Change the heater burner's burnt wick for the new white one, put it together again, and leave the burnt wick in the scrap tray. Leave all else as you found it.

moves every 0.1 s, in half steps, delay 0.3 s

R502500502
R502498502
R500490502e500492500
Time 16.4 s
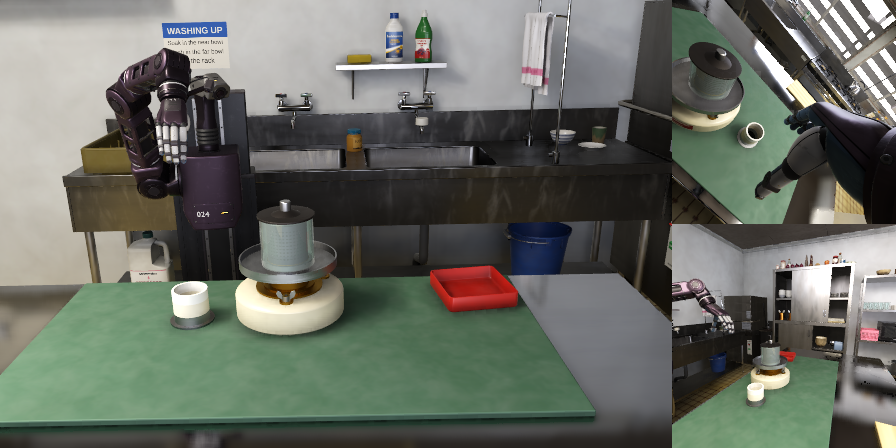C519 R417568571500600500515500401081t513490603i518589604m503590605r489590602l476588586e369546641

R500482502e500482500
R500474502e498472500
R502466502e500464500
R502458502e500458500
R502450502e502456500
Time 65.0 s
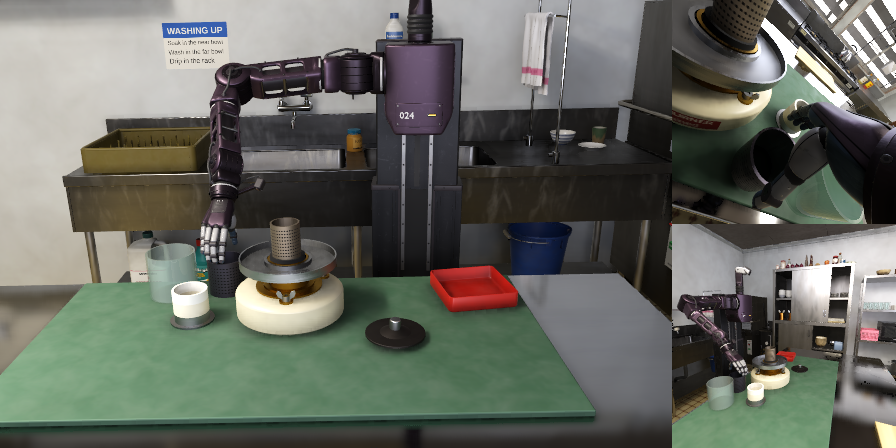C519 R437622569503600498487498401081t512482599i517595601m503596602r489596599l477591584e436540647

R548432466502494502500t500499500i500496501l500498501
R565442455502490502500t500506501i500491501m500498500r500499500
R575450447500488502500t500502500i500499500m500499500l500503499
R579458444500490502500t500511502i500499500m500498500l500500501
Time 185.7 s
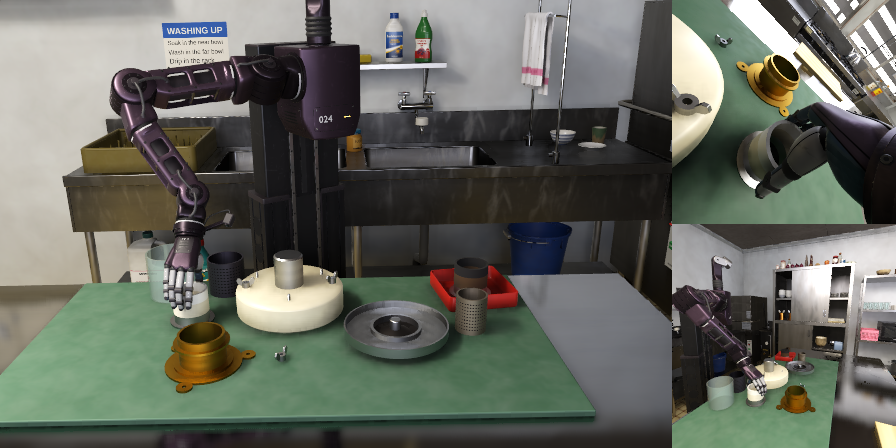C519 R424633534500600500492500400081t513490603i518588604m503589605r489589602l476587586e391538583

Rt500505500i500495500m500495500r500496500
Rt500505500i500496500m500495500r500495500
Ri500496500m500495500
Rt500504500i500495500m500495500r500496500l500504498
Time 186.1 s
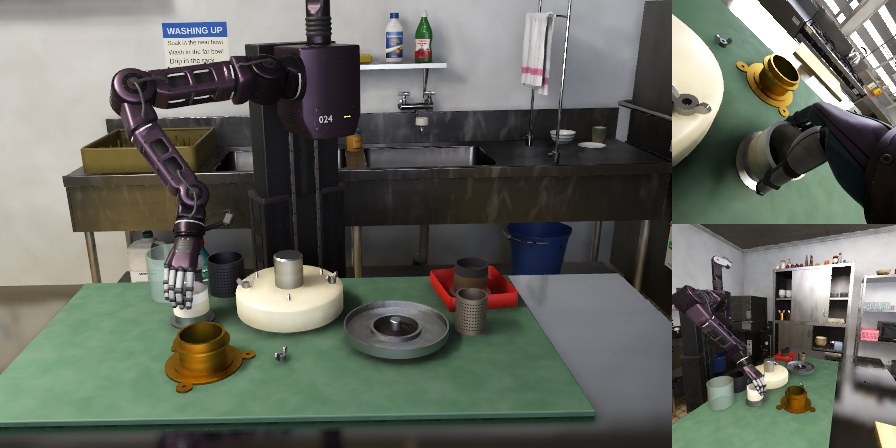C519 R424633534500600500492500400079t513493604i518586605m503584605r489584602l477586587e391538583

Rt500505500i500495500m500499500r500495500
Rt500501500i500495500
Ri500495500r500495500
Rt500507501i500497500m500497500l500499501
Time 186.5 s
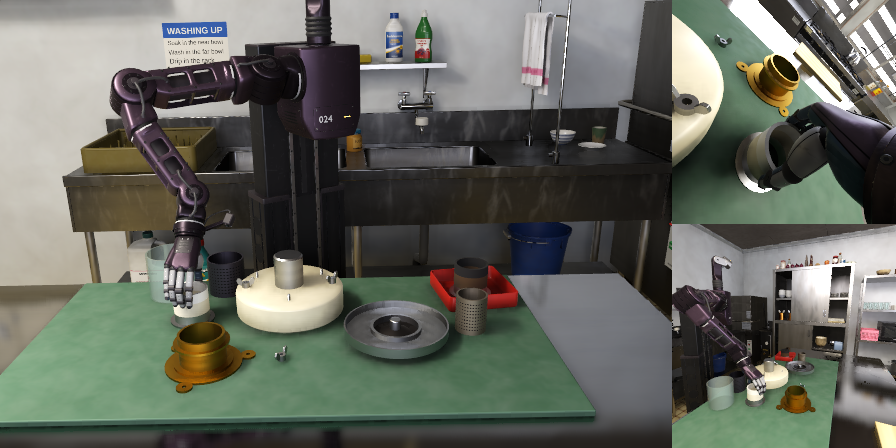C519 R424633534500600500492500400069t513498604i518579605m503579605r489579602l477587586e391538583

Rt500516501i500495501m500496500
Rt500523500i500492501m500494500
Rt500521500
Ri500490500
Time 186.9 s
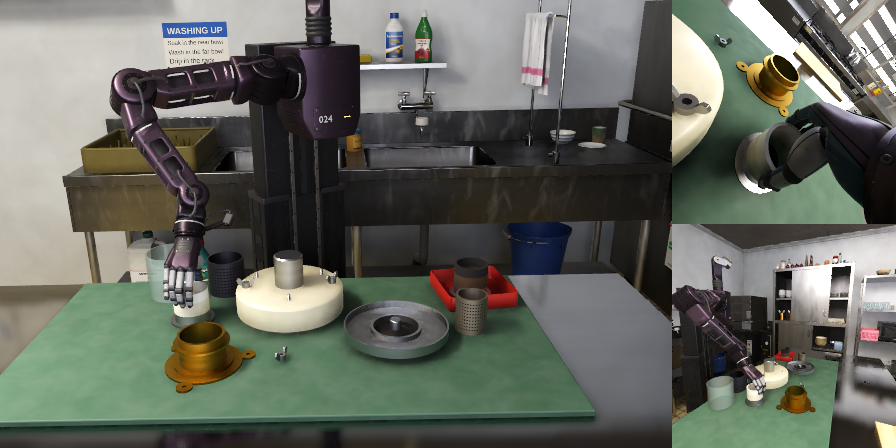C519 R424633534500600500492500400067t513498604i518577605m503579605r489575602l477589585e391538583

Rm500493500r501497500
Ri499490500
hold
R502488502
R502466502
R502442500
R500422502
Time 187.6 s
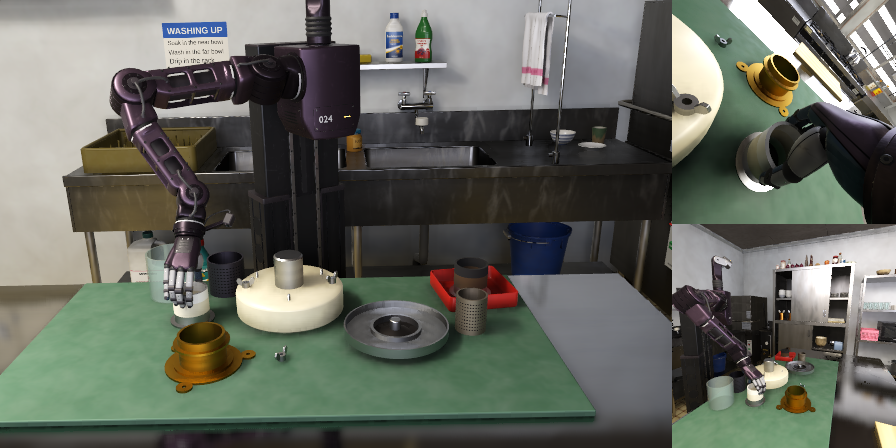C519 R424633534500600500492500400065t513501605i518577605m503579605r489576602l477588586e391538583

R502412502
R506410501500498500500
R519416504500492500500
R536426507500480500500
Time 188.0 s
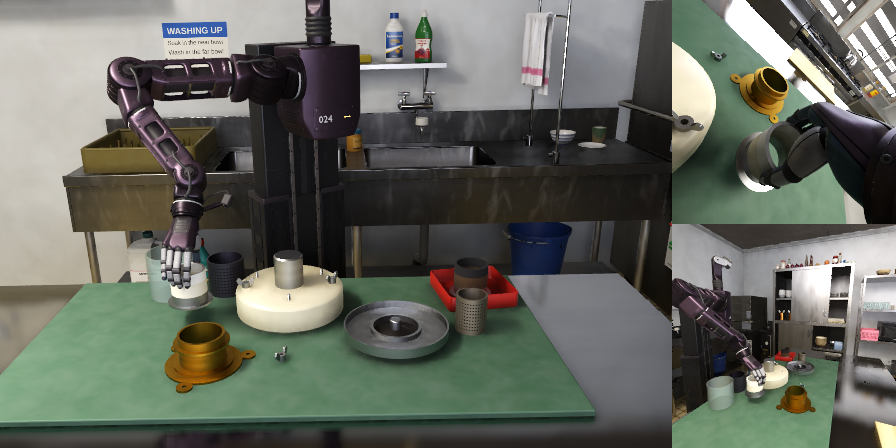C519 R424620534500600500492500400065t513501605i518577605m503579605r489576602l477588586e388532589

R553448510500472500500
R562468513500466500500
R568484513500464500500
R570490515500464500500
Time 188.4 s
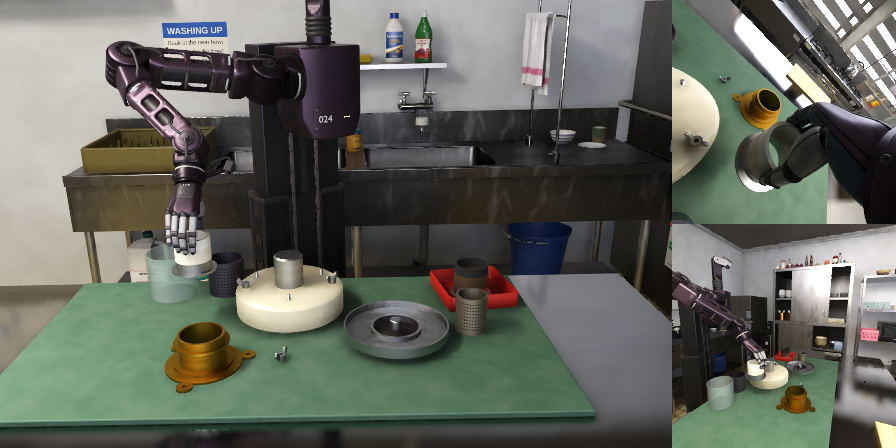C519 R429604535500600500501500400065t513501605i518577605m503579605r489576602l477588586e386524596

R568490513500464500500
R568490515500462500500
R566490516500464500500t499519500m501493500
R568490515502464500500
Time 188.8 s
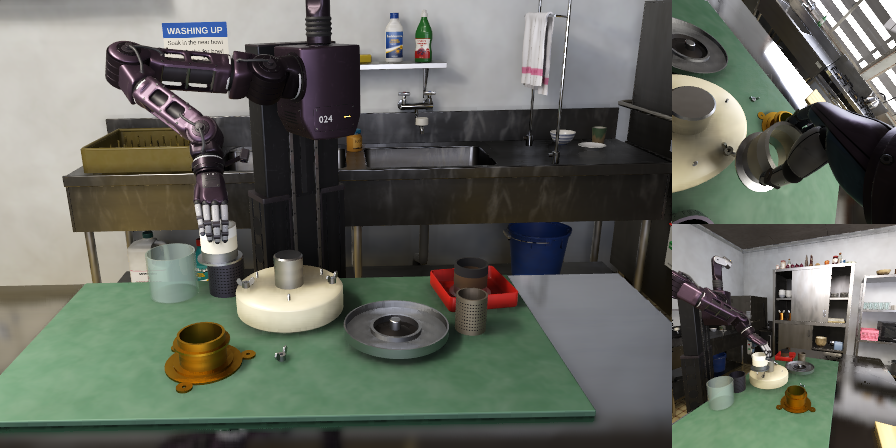C519 R442600538499600500526500404065t513501605i518577605m503579605r489576602l477588586e386524594

R568490513502464500500
R568490513500464498500
R568490515500464498500
R566490516500464500500
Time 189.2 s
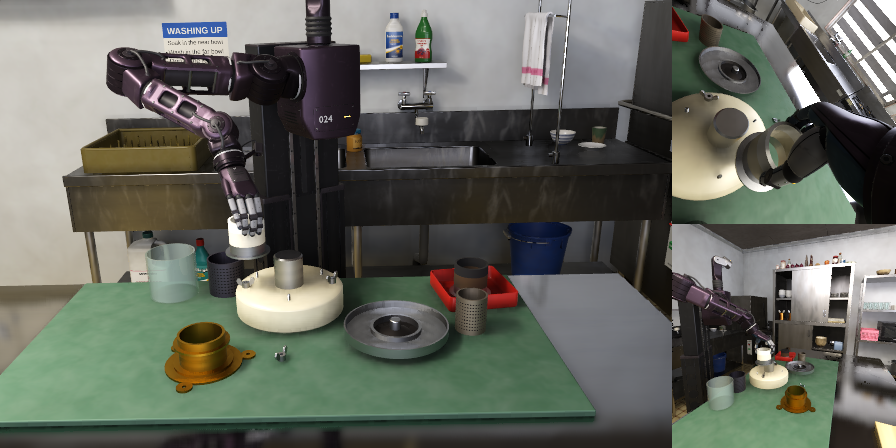C519 R456598541499600500551500414065t513501605i518577605m503579605r489576602l477588586e388527589

R558496513500468500500
R540510508500478500500
R524516506500488500500
hold
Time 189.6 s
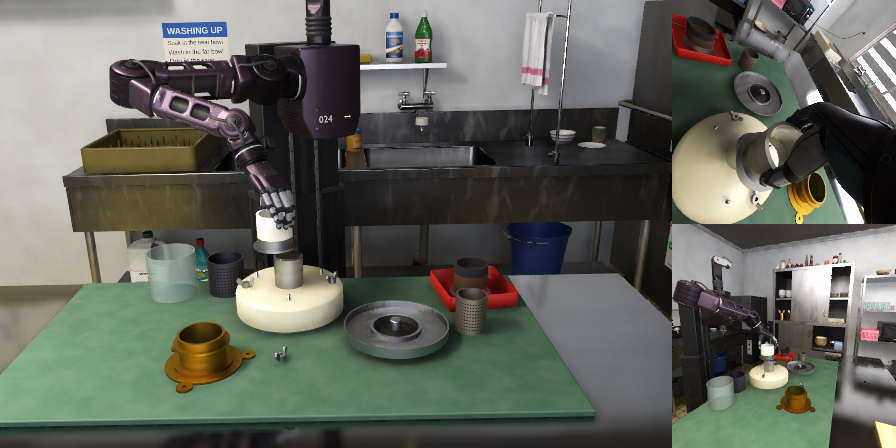C519 R469597544500600500571500430065t513501605i518577605m504579605r489576602l477588586e391532582

hold
hold
R502510500
R504522499
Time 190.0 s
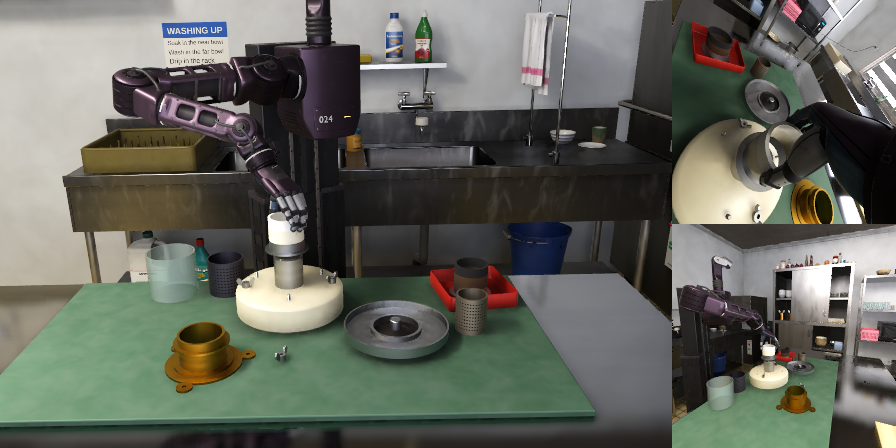C519 R473599545500600500577500436065t513501605i518577605m504579605r489576602l477588586e394536579

R504530499
R502532502
R500544502
R502554502
R502552502
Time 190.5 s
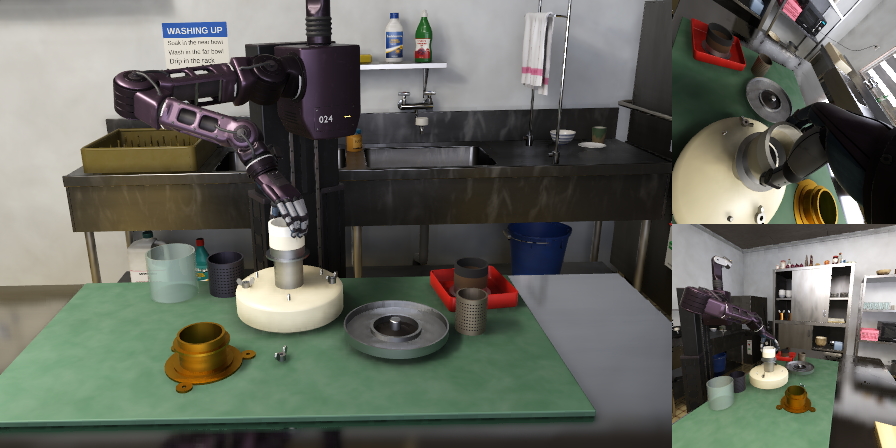C519 R473603544500600500577500436065t513501605i518577605m504579605r489576602l477588586e394538578

R502542500
R500534502
R502524502
R502514502
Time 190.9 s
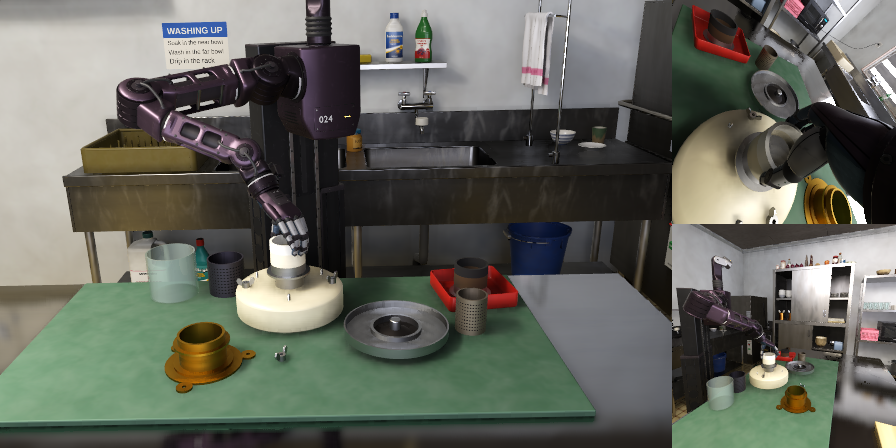C519 R473613544500600500577500436065t513501605i518577605m504579605r489576602l477588586e396542576

R500504502500500500500
hold
hold
hold
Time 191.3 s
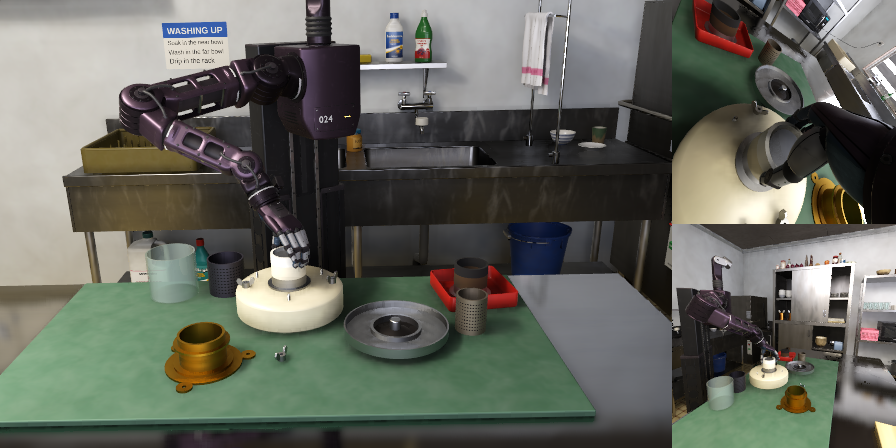C519 R473618544500600500576500436065t513501605i518577605m504579605r489576602l477588586e397545575

Rt500509500i500495500m500497500r500498500
Rt500501500i500499500m500499500r500499500
R502498500t500498500i500502500m500502500r500502500l500502498
Rt500496500i500504500m500504500r500505500l500504497
Rt500491499i500508500m500511500r500515500l500509493
Rt500486496i500514497m500513498r500517498l499511492
R502500502t500490497l500505496
